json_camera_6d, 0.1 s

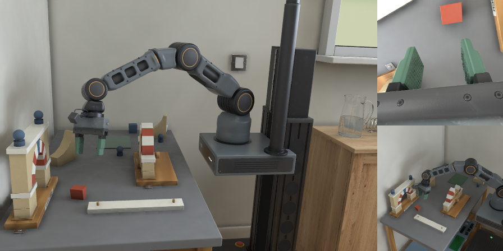R -304 78 1106, -6 100 -5, -100 -6 7, 54. Base. Camera 510, 5 -97 -25
{"arm": {"position": [-0.304, 0.078, 1.106], "rotation": [-0.063, -0.054, -0.997, -0.996, -0.060, 0.067], "gripper": 0.054}, "base": [0.000, 0.000, 0.000]}

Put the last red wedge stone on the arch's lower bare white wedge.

{"arm": {"position": [-0.327, 0.120, 1.088], "rotation": [-0.078, -0.142, -0.987, -0.993, -0.076, 0.089], "gripper": 0.054}, "base": [0.000, 0.000, 0.000]}
